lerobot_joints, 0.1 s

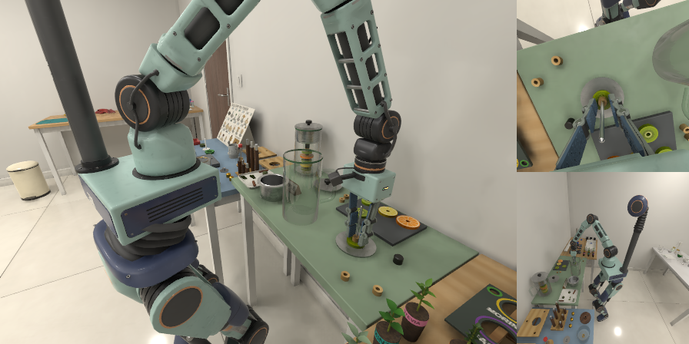R joints 66 45 22 110 -31 30 -3, 336 -345 815, 0 0 -100, 33 94 0, 28. Torso joints 377. Base. Camera -177 -501 1205, 65 64 -40, 69 -72 -3
{"j1.pos": 66.1, "j2.pos": 45.4, "j3.pos": 21.8, "j4.pos": 110.1, "j5.pos": -31.5, "j6.pos": 30.2, "j7.pos": -3.1, "grip.pos": 20, "t1.pos": 377.4, "forward.pos": 0.0, "left.pos": 0.0, "turn_left.pos": 0.0}

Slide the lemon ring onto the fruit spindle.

{"j1.pos": 66.8, "j2.pos": 44.4, "j3.pos": 24.4, "j4.pos": 108.2, "j5.pos": -30.9, "j6.pos": 33.7, "j7.pos": -6.8, "grip.pos": 45, "t1.pos": 377.4, "forward.pos": 0.0, "left.pos": 0.0, "turn_left.pos": 0.0}
